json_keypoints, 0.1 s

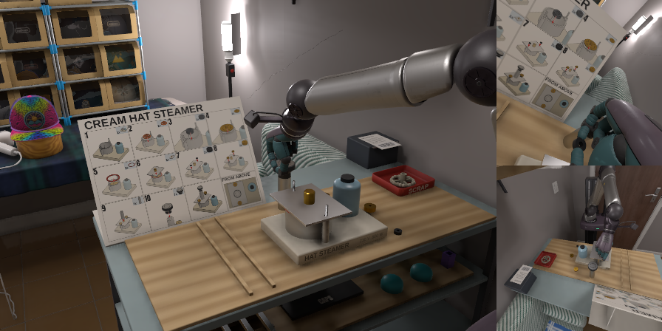R 633 141 148, 4 -1 -100, 96 -26 4, 5, tips 18 32 107, 18 60 108, 6 44 63, -10 42 56, -22 41 51. Base. Camera -161 690 586, 79 -47 -40, -52 -85 -2
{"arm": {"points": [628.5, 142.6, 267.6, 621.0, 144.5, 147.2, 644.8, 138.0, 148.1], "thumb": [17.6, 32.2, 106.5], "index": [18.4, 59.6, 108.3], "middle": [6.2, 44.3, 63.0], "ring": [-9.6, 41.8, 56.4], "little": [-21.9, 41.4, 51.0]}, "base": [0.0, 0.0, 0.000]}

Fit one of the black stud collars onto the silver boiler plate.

{"arm": {"points": [606.5, 114.9, 269.0, 601.0, 115.5, 148.7, 620.9, 113.1, 149.4], "thumb": [17.2, 35.2, 104.5], "index": [19.2, 54.2, 105.6], "middle": [6.2, 44.4, 63.0], "ring": [-10.6, 42.8, 55.5], "little": [-21.4, 40.8, 51.4]}, "base": [-0.1, 0.0, 0.000]}
